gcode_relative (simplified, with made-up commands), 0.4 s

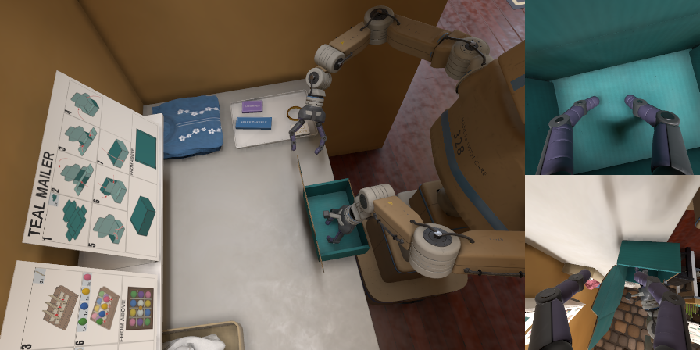R 496 -231 951, 32 70 -64, -95 24 -20, 65, tips 0 -41 146, 0 41 146. L 463 30 819, 38 -7 -92, -17 -99 0, 37, tips 0 26 146, 0 -27 147. Base. Camera 648 360 1942, 1 -46 -89, -99 14 -9

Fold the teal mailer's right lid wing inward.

T1 G91 G1 X76.7 Y-12.0 Z-0.9 A11.8 B7.6 C-9.9 S65.8
T2 G91 G1 X0.0 Y0.0 Z0.0 A0.0 B0.0 C0.0 S35.9
